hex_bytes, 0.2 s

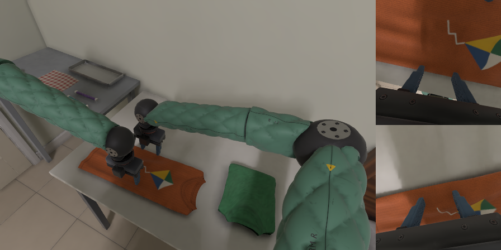R -97 654 486, 0 100 0, 93 0 -37, 60. L -159 654 353, 0 100 0, 93 0 -36, 60. Base. Camera 711, 6 71 70, 100 -9 0

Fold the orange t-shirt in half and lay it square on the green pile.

7EC7E482C80080080074580183683080080080074F800800800
